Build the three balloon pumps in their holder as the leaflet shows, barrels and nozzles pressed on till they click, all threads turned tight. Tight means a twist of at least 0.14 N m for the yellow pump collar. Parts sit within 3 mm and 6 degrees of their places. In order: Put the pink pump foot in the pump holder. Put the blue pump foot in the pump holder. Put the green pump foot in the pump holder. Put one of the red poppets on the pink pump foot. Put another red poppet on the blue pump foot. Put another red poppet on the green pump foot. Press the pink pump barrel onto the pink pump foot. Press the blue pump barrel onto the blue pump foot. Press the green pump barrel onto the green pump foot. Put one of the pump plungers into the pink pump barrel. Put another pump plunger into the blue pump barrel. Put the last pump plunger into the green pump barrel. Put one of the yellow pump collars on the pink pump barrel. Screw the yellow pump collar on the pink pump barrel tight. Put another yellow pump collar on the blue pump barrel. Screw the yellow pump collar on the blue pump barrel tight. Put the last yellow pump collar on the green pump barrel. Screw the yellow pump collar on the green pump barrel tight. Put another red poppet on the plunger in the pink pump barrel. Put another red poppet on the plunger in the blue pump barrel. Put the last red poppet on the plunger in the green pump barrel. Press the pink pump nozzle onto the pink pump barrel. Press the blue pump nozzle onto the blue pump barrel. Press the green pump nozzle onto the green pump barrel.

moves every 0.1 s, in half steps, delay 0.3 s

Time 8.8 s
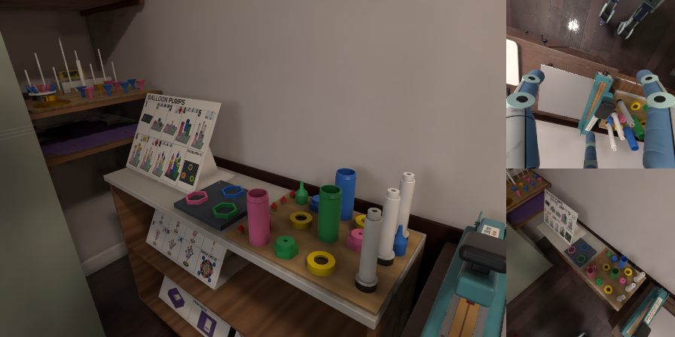C524 R563535294501600500443500582142t500418647i571541647m429541647e491442256

hold
B501501500
B503505500
B505510500
B508515500
B510520500
B512524500
B515528500
B516531500
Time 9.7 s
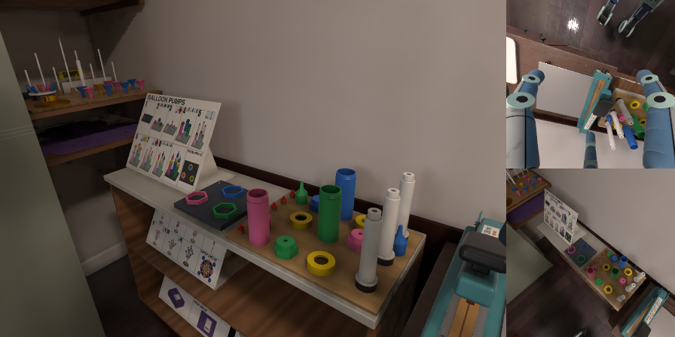C524 R563535298501600500443500582142t500418647i571541647m429541647e490442260

B517533500
B518535501
B519535501
B519536500
B519536500
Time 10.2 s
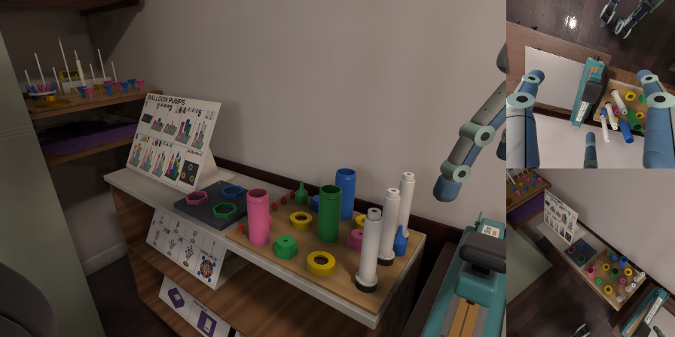C524 R560535316501600500443500582142t500418647i571541647m429541647e488442278

B519535500
B518533500
B516531500
B514528500
B513525500
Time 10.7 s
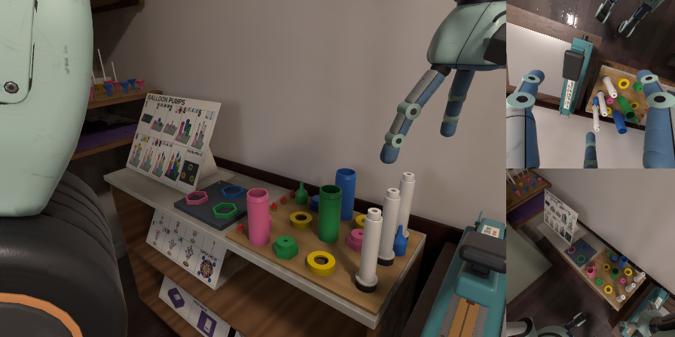C524 R557535340501600500443500582142t500418647i571541647m429541647e485442304

B511521500
B508516500
B506511500
B503507500
hold
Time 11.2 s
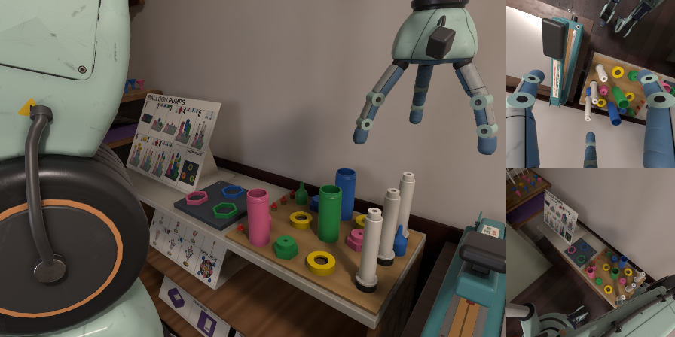C524 R555535356501600500443500582142t500418647i571541647m429541647e483442318

hold
hold
hold
hold
hold
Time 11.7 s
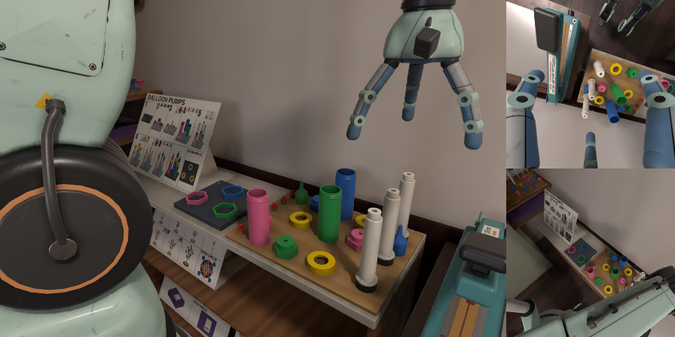C524 R555535358501600500443500582142t500418647i571541647m429541647e483442320

hold
R500490518500492500500t500503500i497498500m503498500
R500484543500484500500t500512500i490494500m510494500
R500500572500476500500i490494500m510494500
R499522593501468502500t500510499i491495499m509495499
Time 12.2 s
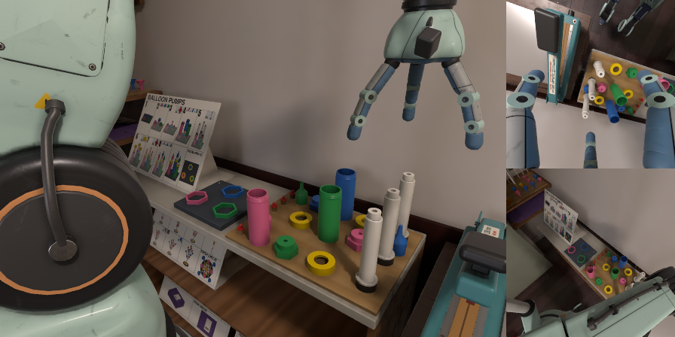C524 R555535358501600500443500582142t500418647i571541647m429541647e483442320

R499538598501464502500t500507499i491495499m509495499
R501546588500466500500t500506500i490495500m510495500
R500544565500476500500t500505500i489494500m511494500
R499538541503486501500t500506500i489494500m511494500
R499528519t500507500i490494500m510494500
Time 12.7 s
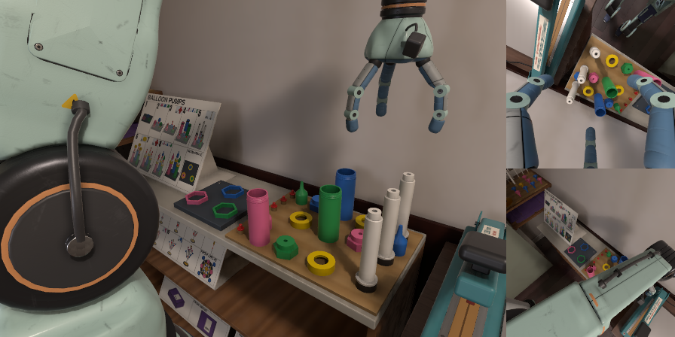C524 R555537378500600500424500565117t500433646i557533647m443533647e490445328

R499520507502498499500t500508500i490494500m510494500
R501514502500498500500t500509500i490494500m510494500
R500508500t500509500i490494500m510494500
Rt500509500i490494500m510494500
Rt500512500i495497500m505497500
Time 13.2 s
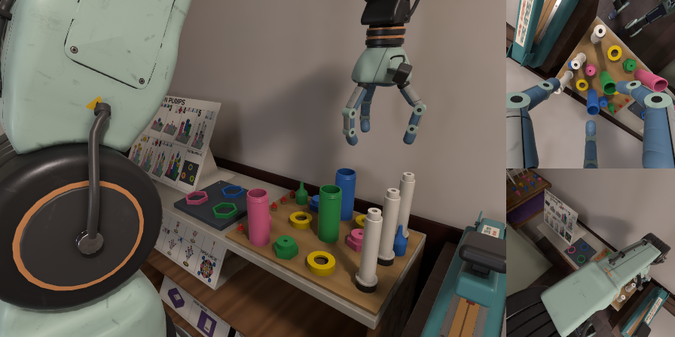C524 R554547389500600500416500555084t500444646i540523647m460523647e495450336

R500500500t500512500i496497500m504497500
Rt500512500i496498500m504498500
Rt500502500i495497499m505497499
Rt500512497i481489493m519489493
Rt500504499i496498499m504498499
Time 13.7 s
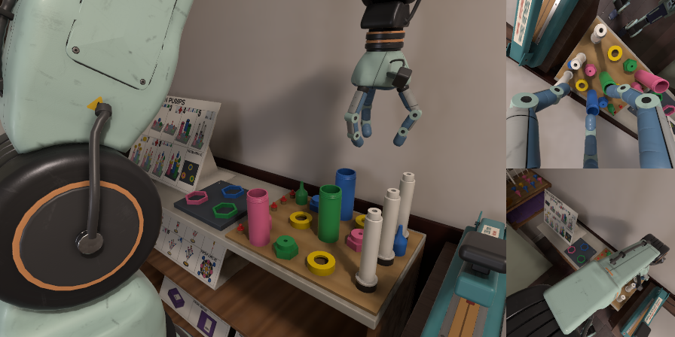C524 R554548389500600500416500555056t500461646i530517647m470517647e495450336

Rt500515496i486492494m514492494
R500504500t500498502i509505504m491505504
R501522502t500497502i509505503m491505503
R501544506498502501500
R501568511496504500500
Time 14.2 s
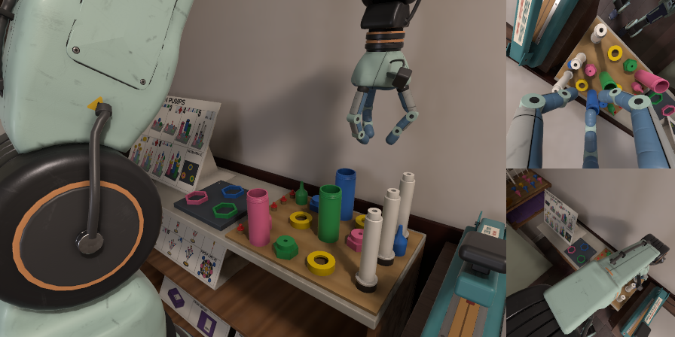C524 R554548389500600500416500555032t500472645i518511643m482511643e495450336

R499582512494504501500
R498578510496504502500
R499564507498502501500
R500548504
R499532503
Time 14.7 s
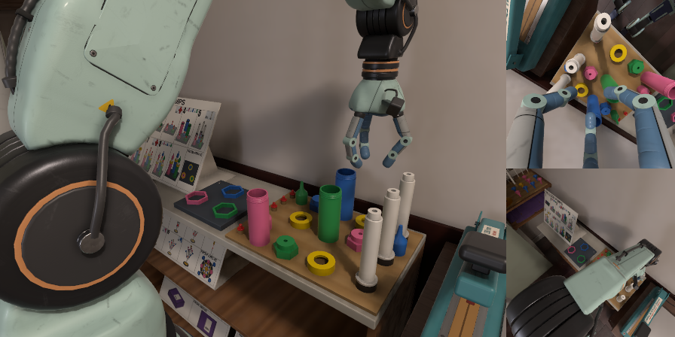C524 R554564391498600496418501557047t500469647i527516646m473516646e502456343

R500520500500502500500
R500514500
R500508500
R500504500
R500502500
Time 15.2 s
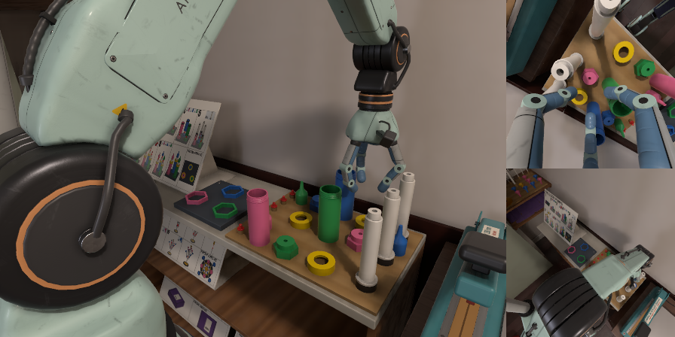C524 R554574392498600496418501558047t500469647i527516646m473516646e505460346

hold
hold
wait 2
R500526500
R499554498
R500568500498498501500
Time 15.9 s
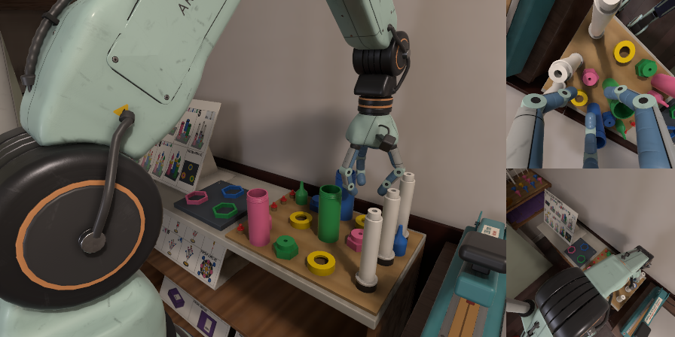C524 R554575392498600496418501558047t500469647i527516646m473516646e505460346

R500572500
R498576501
R499572498
R500560500
R500542500
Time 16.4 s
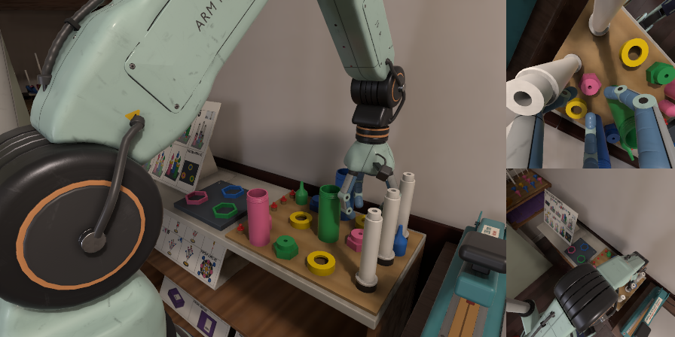C524 R554591392497600495418501557047t500469647i527516646m473516646e510467351

R500524500
R500512500
hold
Rt500505500i496498500m504498500
R500500500
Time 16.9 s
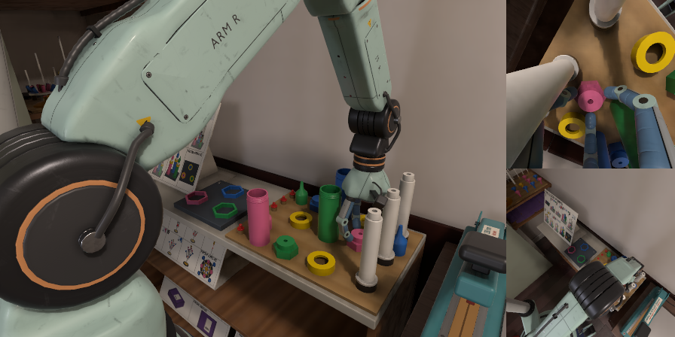C524 R554603392497600495418501557047t500469647i527516646m473516646e515474356

R500502500t500505500i496498500m504498500
Rt500505500i496498500m504498500
Rt500505500i496498500m504498500
Rt500501500i499499500m501499500
Rt500508496i489493495m511493495
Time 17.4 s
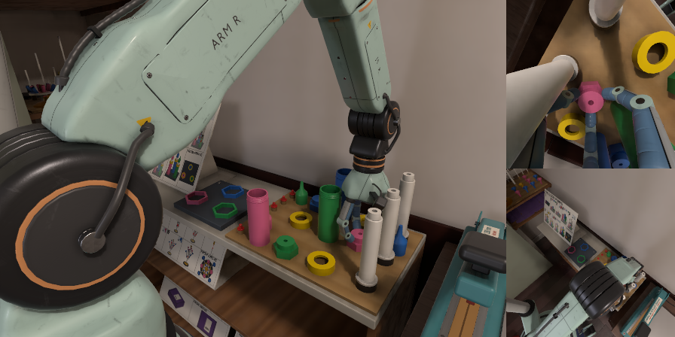C524 R554604392498600495418501557037t500475647i523514647m477514647e516475356

R500498500t500516492i480488489m521488489
R500480500t500521490i474485485m526484485
R500454500m527484484
R498426501m527484483
R498404501i477485487m528484483
R498394501
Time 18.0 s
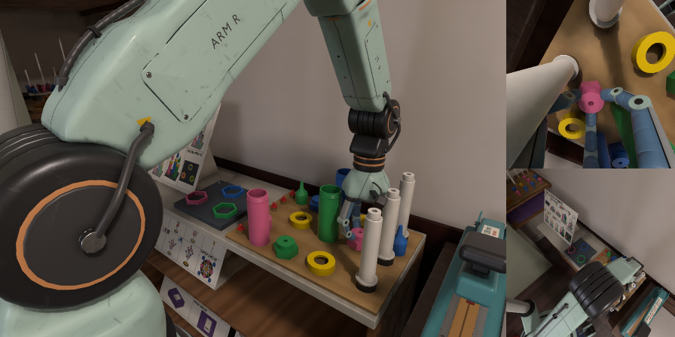C524 R554601392498600495418501557034t500477646i520513645m477513647e514472354

R493394504500498500500
R473406517500494500500
R449426531498488501500
R427458545498482501500
R412488553501478502500
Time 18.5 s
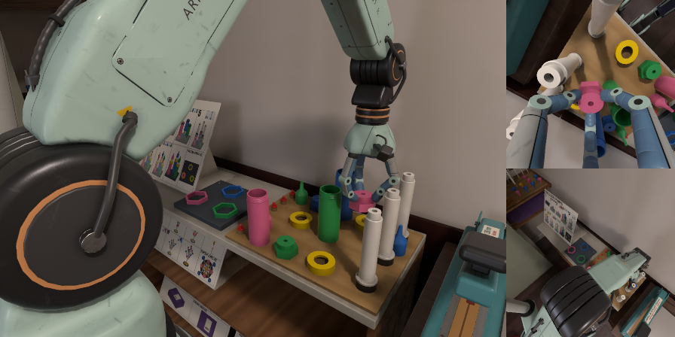C524 R553574392498600496417501556033t500477646i520513645m477513647e503458346

R408506557501476502500
R405516556501476502500
R405522556500476500500
R407522555500478500500
R407522555501478502500
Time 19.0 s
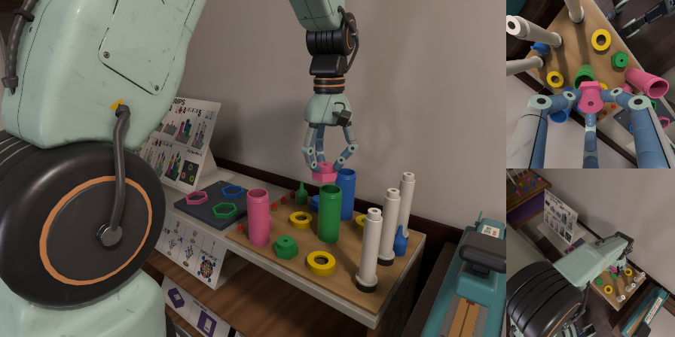C524 R533567404499600495409501542033t500477646i520513645m477513647e494455348

R409520554501476502500
R408520557501476502500
R408520557501478502500
R409522554501478502500
R409522554501476502500
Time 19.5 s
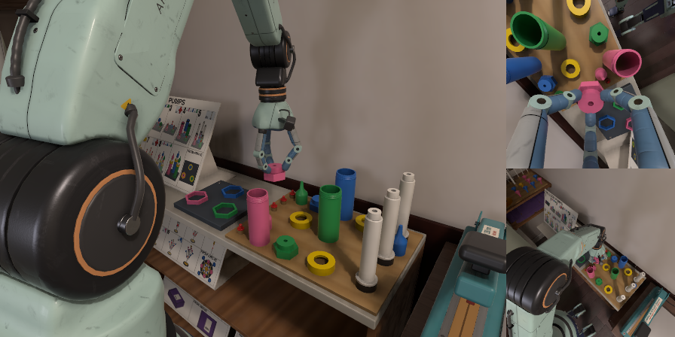C524 R507573419501600495402502520033t500477646i520513645m477513647e486457357

R409522554501476502500i478485487m529485482
R409522554501478502500
R409526554501478502500
R411534553503478501500
R418542550502478499500
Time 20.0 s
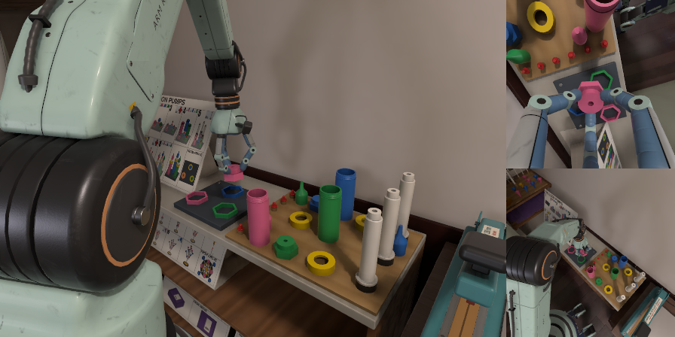C524 R481579435501600495400501498033t500477646i520513645m477513647e476464369

R427548545500482500500
R450546530501488502500
R473542517501492502500
R489530506
R498522501
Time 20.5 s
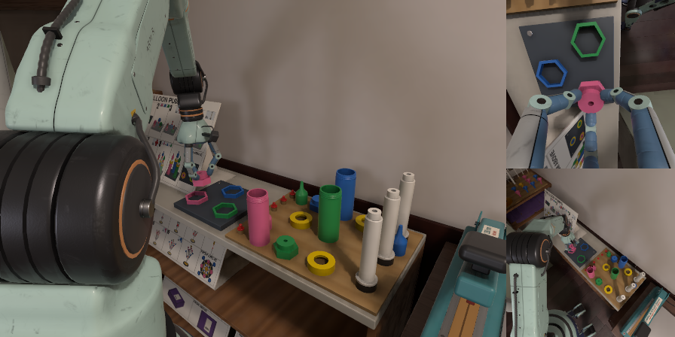C524 R456590450503600494403501477033t500477646i521513645m477514647e463478383

R500514500
R500508500
hold
hold
Rt499519491m529483481
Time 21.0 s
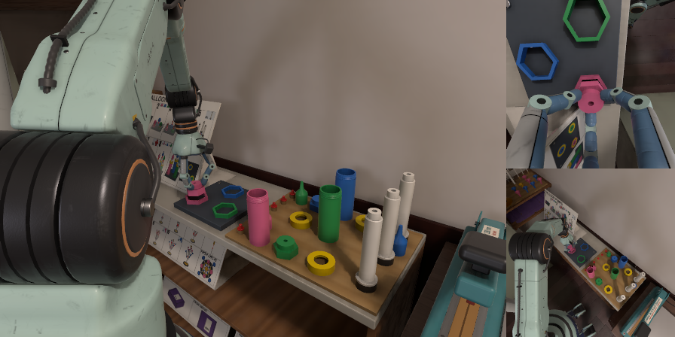C524 R454597451502600495403501474033t500477646i521513645m477514647e462481386

hold
hold
R502500499504502503500
R502500499507502505500
R501500497507502505500
